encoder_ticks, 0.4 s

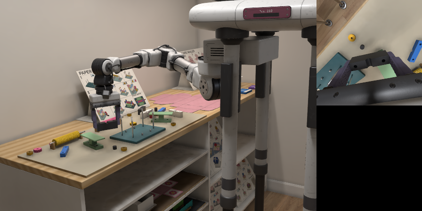R joints 30 102 -85 117 -77 88 -63, 612 212 979, 0 0 -100, 49 87 0, 83. Torso joints 642. Base. Camera -369 1233 1381, 56 -79 -23, -82 -57 -4
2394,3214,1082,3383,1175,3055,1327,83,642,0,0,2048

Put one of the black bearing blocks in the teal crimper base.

2563,3270,1120,3429,1239,3050,1672,73,642,0,0,2048
